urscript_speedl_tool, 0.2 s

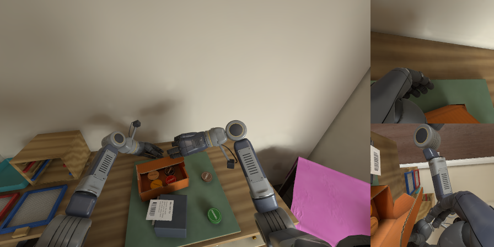R -34 415 409, -58 66 48, -77 -25 -59, 31, tips 15 24 125, 24 70 126, 6 69 126, -10 40 66, -21 39 59. L -120 535 509, 84 52 -13, 18 -50 -85, 79, tips 16 0 124, 21 -94 126, 4 -94 125, -12 -94 122, -27 -95 107. Base. Camera 644, 0 56 83, 100 0 0

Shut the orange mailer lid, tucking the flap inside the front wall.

speedl(in_tool([0.007, 0.195, 0.098, 0.04, 0.02, -0.14]), a=5) # right
rq_move(173) # right
set_thumb([0.000, 0.000, 0.000]) # right
set_index([0.000, 0.000, 0.000]) # right
set_middle([0.000, 0.000, 0.000]) # right
set_ring([0.000, 0.000, 0.000]) # right
set_little([0.000, 0.000, 0.000]) # right
speedl(in_tool([0.000, 0.000, 0.000, 0.00, 0.00, 0.00]), a=5) # left
rq_move(39) # left
set_thumb([0.000, 0.000, 0.000]) # left
set_index([0.000, 0.000, 0.000]) # left
set_middle([0.000, 0.000, 0.000]) # left
set_ring([0.000, 0.000, 0.000]) # left
set_little([0.000, 0.000, 0.000]) # left
set_base([0.000, 0.000, 0.00])
